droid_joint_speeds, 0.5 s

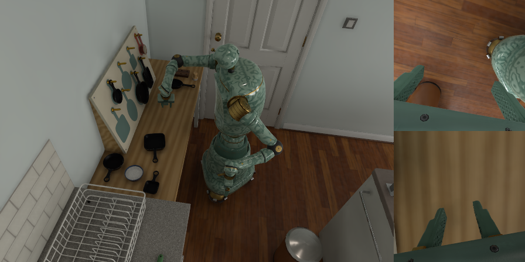R joints 93 23 -92 97 125 -128 35, 484 -128 884, -2 -28 -96, -99 10 -1, 44. L joints -42 25 34 124 72 -99 6, 159 457 696, 2 -1 -100, -24 -97 0, 110. Torso joints 268. Base. Camera 543 1344 2218, -13 -67 -73, -99 15 4

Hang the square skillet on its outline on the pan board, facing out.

[-0.02, -0.15, -0.08, -0.09, -0.02, -0.06, -0.04, 0.60, 0.00, 0.00, 0.00, 0.00, 0.00, 0.00, 0.00, 0.00, 0.000, 0.000, 0.000, 0.000]
